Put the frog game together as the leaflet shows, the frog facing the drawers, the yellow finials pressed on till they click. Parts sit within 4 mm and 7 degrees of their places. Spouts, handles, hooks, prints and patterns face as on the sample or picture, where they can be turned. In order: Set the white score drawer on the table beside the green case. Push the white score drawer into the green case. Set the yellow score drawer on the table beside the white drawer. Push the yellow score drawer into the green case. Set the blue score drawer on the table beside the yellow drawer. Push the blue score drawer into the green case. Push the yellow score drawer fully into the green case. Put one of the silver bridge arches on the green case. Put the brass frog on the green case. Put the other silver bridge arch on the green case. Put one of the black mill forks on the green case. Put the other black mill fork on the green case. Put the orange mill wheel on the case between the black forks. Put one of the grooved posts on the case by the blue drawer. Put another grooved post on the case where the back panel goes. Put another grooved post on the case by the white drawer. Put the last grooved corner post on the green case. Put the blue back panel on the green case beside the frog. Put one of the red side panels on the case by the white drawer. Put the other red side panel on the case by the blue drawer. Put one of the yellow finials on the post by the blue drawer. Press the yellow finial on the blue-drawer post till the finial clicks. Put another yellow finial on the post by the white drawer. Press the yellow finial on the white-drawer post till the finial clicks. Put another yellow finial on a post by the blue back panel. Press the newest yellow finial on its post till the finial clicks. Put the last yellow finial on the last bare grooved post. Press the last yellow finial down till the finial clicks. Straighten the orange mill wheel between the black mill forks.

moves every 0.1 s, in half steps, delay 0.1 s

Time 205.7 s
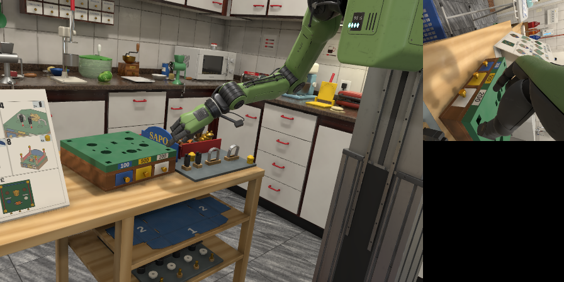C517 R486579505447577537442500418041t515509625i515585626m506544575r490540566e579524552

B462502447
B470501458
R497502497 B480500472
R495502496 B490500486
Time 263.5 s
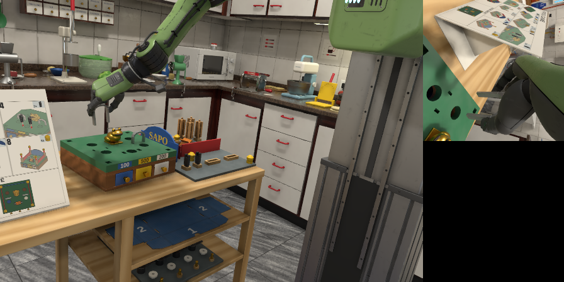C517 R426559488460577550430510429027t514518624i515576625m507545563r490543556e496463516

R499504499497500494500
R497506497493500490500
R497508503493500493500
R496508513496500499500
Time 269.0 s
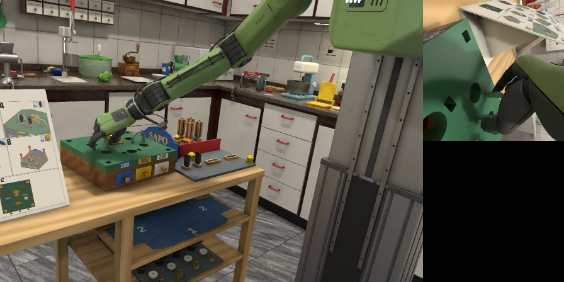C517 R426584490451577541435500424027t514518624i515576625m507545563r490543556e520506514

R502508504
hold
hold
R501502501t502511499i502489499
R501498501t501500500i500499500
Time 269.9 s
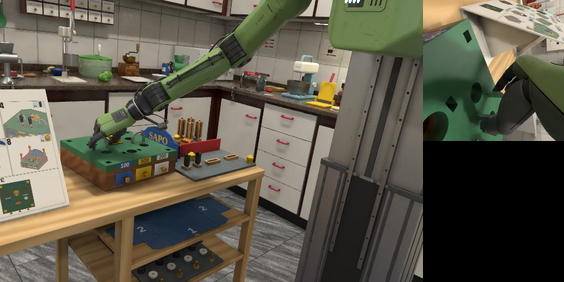C517 R426585490451577542435500424031t514516624i514579625m507545563r490543556e520506514

Ri500506500m500499507r500499505
Rt501496500i501503500m500498507r500499506
R499496499t501499500m500500506r500499505
R499480499i500499500m500500505r500499505
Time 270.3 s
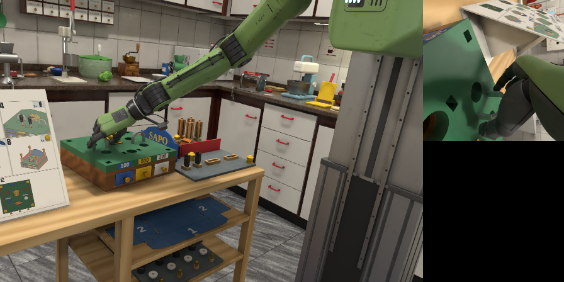C517 R426585490451577542435500424039t514510624i515585625m507543569r490542560e520506514

R503462497500500497500r500498504
R515460481501496496500r500499503
R530470462501490496500
R548488440501484496500
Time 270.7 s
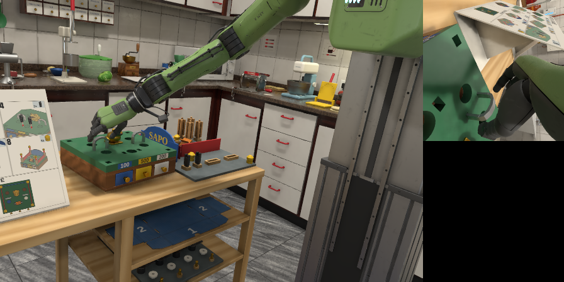C517 R427578489452577541436501423039t515510624i515584625m507543574r490540565e518499518

R558502426501480496500
R565508419500478497500
R564508420499478499500
R560508427499480501500
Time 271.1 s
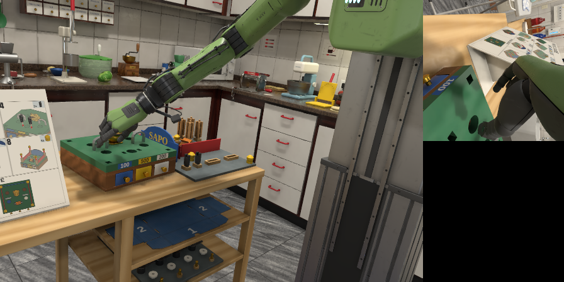C517 R439578474449579535447504415039t515510624i515584625m507543574r490540566e521499519

R553508435499482501500
R545508443497484503500
R537506455497488503500
R522502474499494501500
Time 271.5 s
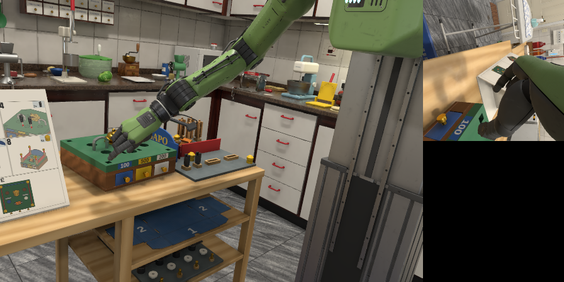C517 R450580459444578527459502409039t515510624i515584625m507543574r490540566e530508516

R508502491500498500500
hold
hold
B499500499
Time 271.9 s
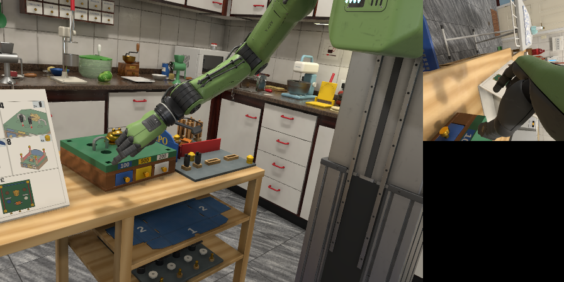C517 R452580455442578525462502408039t515510624i515584625m507543574r490540566e532510515

B495500491
B488500477
R502498504 B479501459
B472501445
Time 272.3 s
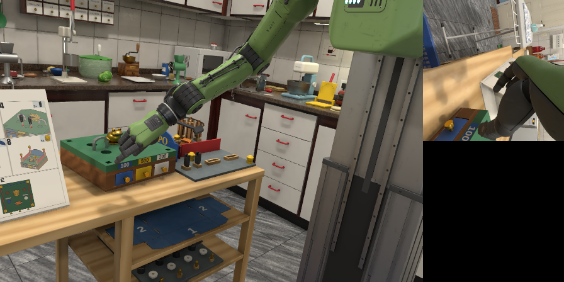C517 R454580460443578527459502409039t515510624i515584625m507543574r490540566e537510518

B467502436
R503498502 B464502431
B463502430
B466502435
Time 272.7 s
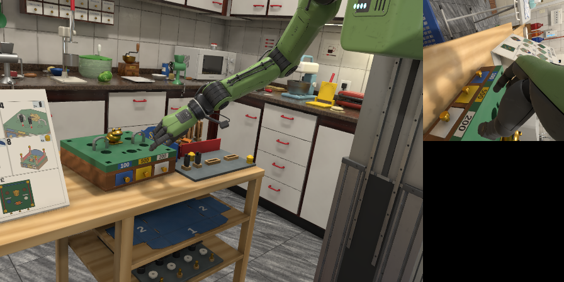C517 R474580493449578536443502418039t515510624i515584625m507543574r490540566e565510535

B471502443
R499500497 B477501456
B485501473
B494501489
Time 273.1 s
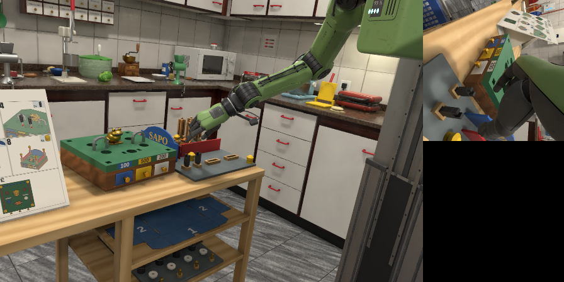C517 R498580519456578544430501428039t515510624i515584625m507543574r490540566e594510545

R494500493
hold
R498500499
hold
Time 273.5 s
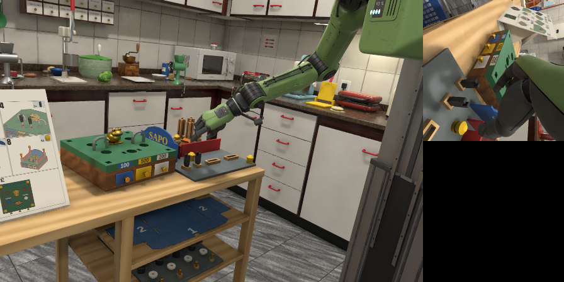C517 R500580521457578545429502430039t515510624i515584625m507543574r490540566e598510545

R504500501
hold
hold
hold
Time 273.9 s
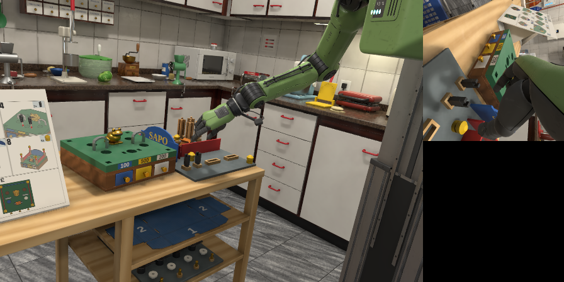C517 R501580521457578545429502430039t515510624i515584625m507543574r490540566e598510545

hold
R501518498499500502500t500504500i500496500 B500500500
R499534497t500512500i500488500
R497540497501500503500t500512500i500488500
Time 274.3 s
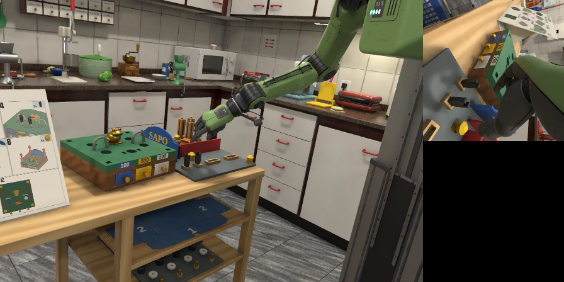C517 R501582521457578545429501430038t515510624i515583625m507543574r490540566e598511544

R498534499t500510500i500488500
R500522500t500507500i500495500
Rt500502500i500496500
Rt500502500
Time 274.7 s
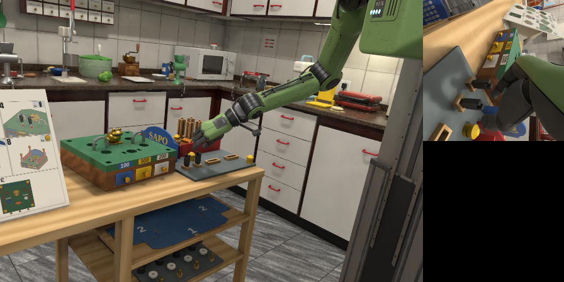C517 R500589521456577546429501430018t515523624i515569626m507543574r490540566e600518538

Ri500496499
R500502500t500502500i500499500
R500520500499500502500t501506499i501494499r500500499
R500536500t500501500i500501500r500500501
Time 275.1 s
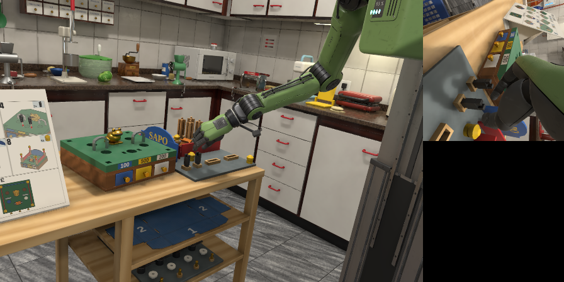C517 R500589521455577546429500430014t515526624i515566625m507543574r490540566e600518538

R500538500r500500501
R501530498
R501518498
R500506500500500500500
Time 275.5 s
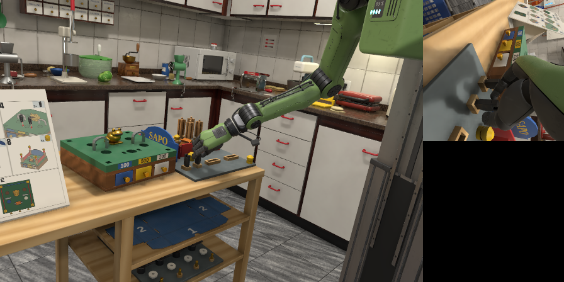C517 R500597521455577546429500430014t515527624i515567625m507543574r490540567e600522533

hold
R500500500
Rt500504500i500497500
Rt500505500i500496500
hold
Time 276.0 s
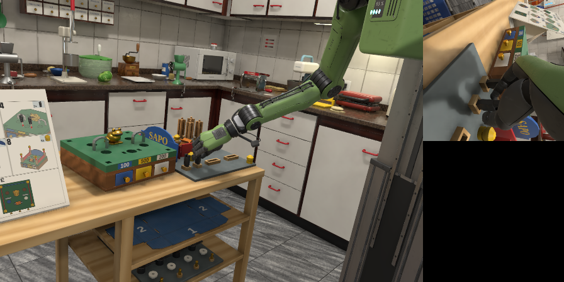C517 R500597521455577546429500430011t515528624i515566625m507543574r490540567e600523532

Rt500504500i500496500
Rt500504500i500496500
Rt500504500i501496500
Rt500504500i501496500
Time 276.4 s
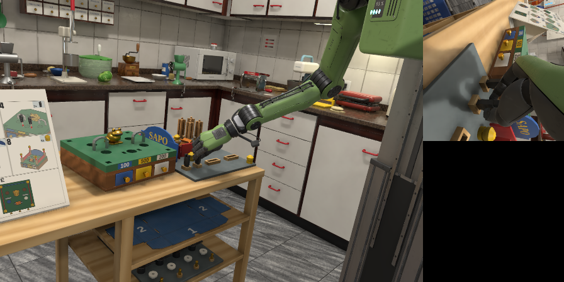C517 R500597521455577546429500430004t515533624i515561625m507543574r490540567e600523532

Rt500504500i501496500
Rt500504500i500496500
Rt500504499i500497499r500500499
Rt501511496i501489496m500500498r500500497
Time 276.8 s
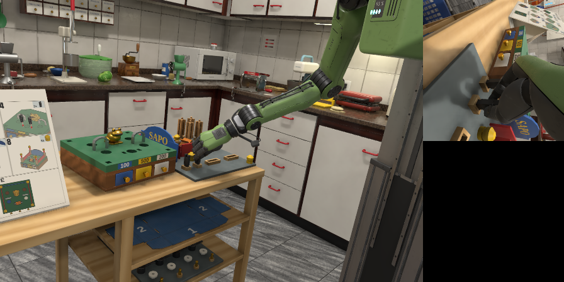C517 R500597521455577546429500430000t515536625i516558626m507543574r490540567e600523532

Rt502518493i503483493m500500497
Rt502518492i503482492m500500497r500500497
Rt502519493i504481492m500500497r500500497
Rm500500497r500500497
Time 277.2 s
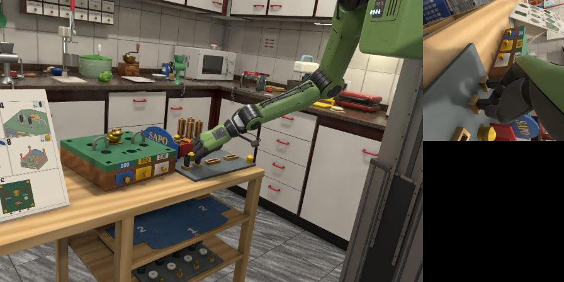C517 R500597521455577546429500430000t515538624i516557625m507544571r490540563e600523532

Rm500500497r500500497
Ri499481492m500500497r500500497
R502498501
R502486501m500500497r500501497
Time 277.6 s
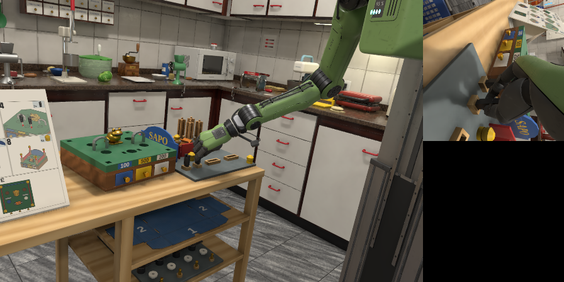C517 R500597521455576546429499430000t516538624i521557626m507544567r490540559e600523532

R502468501
R499452502501500498500
R495444509499502497500t504518493i499480491m500501498r500501499
R481444523496508499500
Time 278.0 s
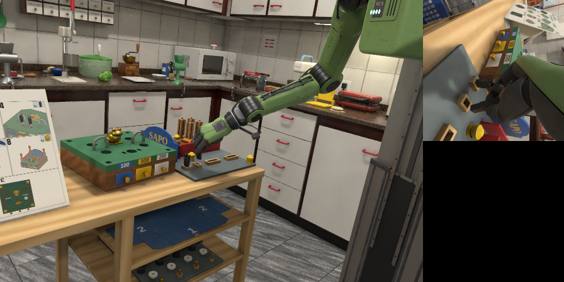C517 R500589521456577546428500430000t513539624i521556625m507544565r490541557e600519537

R466446534496512500500t508517493r500502499
R460450539495514502500
R462454535495514502500t509518493i497481491
R469460527495514502500
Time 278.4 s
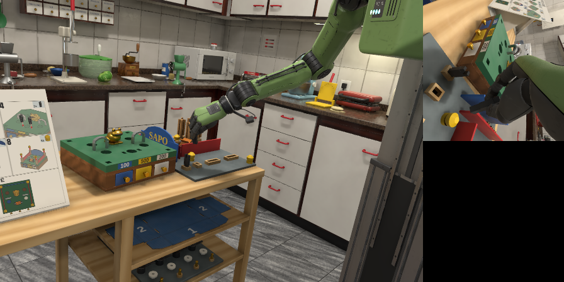C517 R493578529459579547423497437000t513539623i523556625m507545563r490543556e593509546

R475464521495510502500
R485478512497506501500t507520492i503483493
hold
Rt502520492
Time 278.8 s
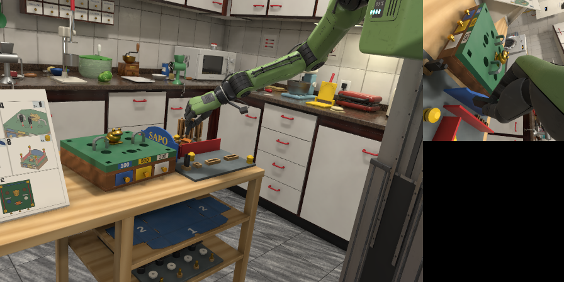C517 R489572533461579547419494442000t520537624i516556625m507545563r490544556e588503551

hold
R500498500
R507488509503498497500t500519492
R517478517507496492500
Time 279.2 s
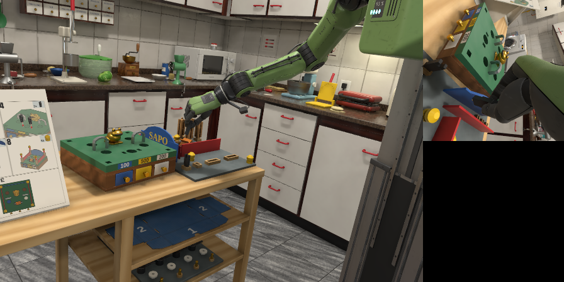C517 R489572533461579547419495442000t520537624i516556625m507545563r490544556e588503551

R532488529514494486500
R545502540518492481500t499519493i503482493
R551508542518490479500
R550508538518488479500
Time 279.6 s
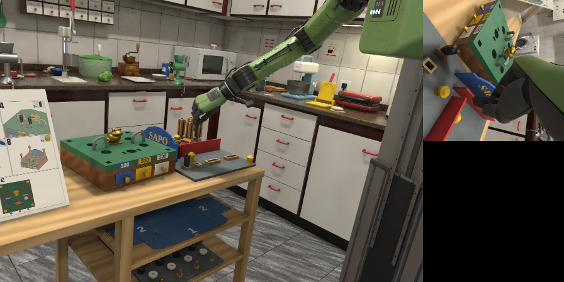C517 R497570540467578554422510438000t519538624i516557625m507545563r490544556e585489558

R544508531518488479500
R538506525515490482500t500518493i504480492
R532506518513492483500
R527504512511492487500
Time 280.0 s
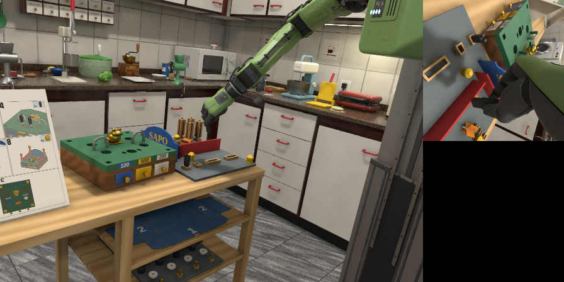C517 R506572547473575560430528434000t517538624i520557626m507545563r490544556e578476561

R515502506
R506500502t506518493i497481491
R502498501501500498500
Rt509517493i495481490
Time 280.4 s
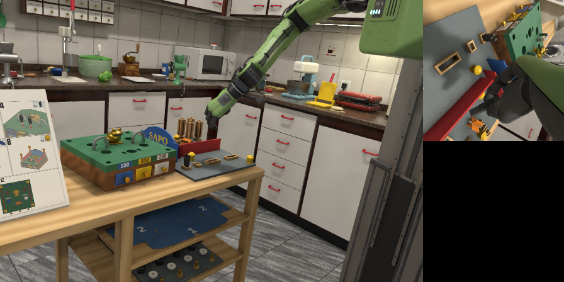C517 R509572548475574563433534434000t513540623i526554625m507545563r490544556e575472561

Rt510517493i494481490
B501500501
Rt512518493i499481491 B508500510
Rt508520492i503484493 B520500526
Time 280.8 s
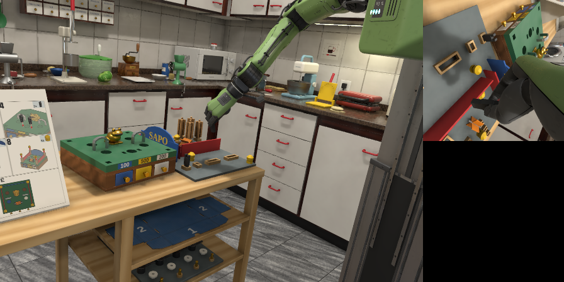C517 R509572548475574563434534433000t518536624i516556625m507545563r490544556e574471561

Rt503521492 B534501544
R488502493 B544502557
Rt498519492 B549503563
Rt497518493i503483493 B548503560
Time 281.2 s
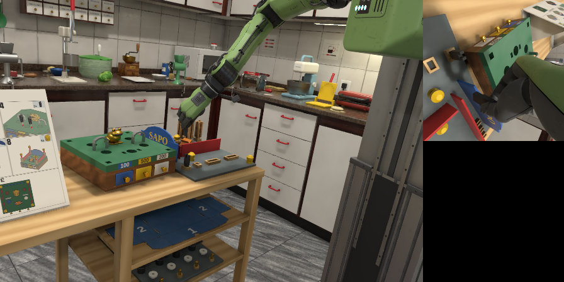C517 R480572526466574558444534425000t523538624i516556625m507545563r490544556e548471551

R504498498500500500500 B541502551
B530501538
Rt497518493i504482492 B517501522
R506498505
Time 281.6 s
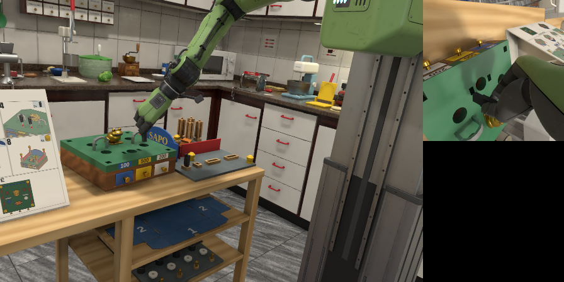C517 R454572499459574553455534417000t521538624i516557625m507545563r490544556e515471533

R505500506 B499500501
Ri498480491
hold
hold
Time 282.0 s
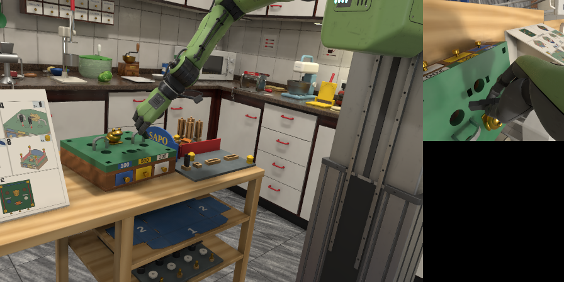C517 R454572500458574553456534417000t515538624i517557625m507545563r490544556e513471531

R497488498506504499500t505518493i503482493 B500500500
R498476496511508498500
R492464491513510502500
R481458486514512508500
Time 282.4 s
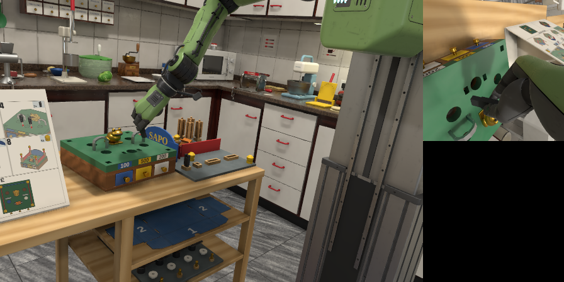C517 R453569499460571558453538421000t518538624i516557625m507545563r490544556e507466529

R472456484506510515500t501518493i504481492
R468460483497508520500
R464462485493508520500
R459464484491508516500i498480491
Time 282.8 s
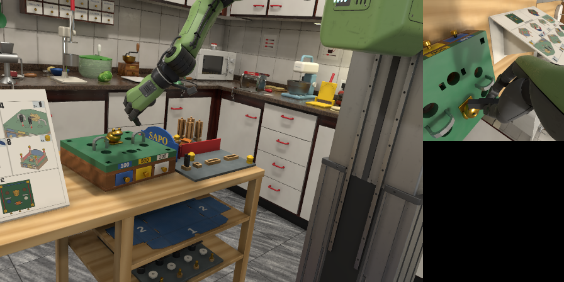C517 R447560496457565563443534425000t517538624i523556626m507545563r490544556e503463526

R458474479487504508500
R464488471483498502500t505518493
R473496472479494504500
R479502474480492510500t507518493i497480491
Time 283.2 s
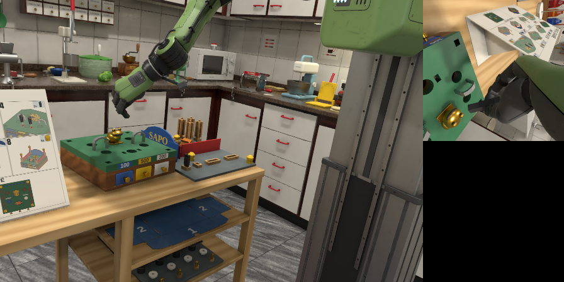C517 R439555491455569556440523423000t515538624i523556625m507545563r490544556e502461526

R484508468482490514500
R482514457484492515500
R479518442485492516500i503482492
R477520430485494516500
